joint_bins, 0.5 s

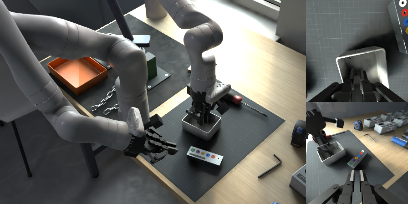R joints -138 49 -33 140 -26 33 152, 182 -487 89, 74 27 -62, 33 -95 -3, 11. L joints 85 69 41 48 -40 72 -12, 276 -315 29, 1 -2 -100, -68 -73 1, 12. Camera 286 -1185 981, -13 69 -71, 99 11 -8

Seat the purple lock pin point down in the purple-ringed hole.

128 128 128 128 128 128 128 33 128 128 128 128 128 128 128 21
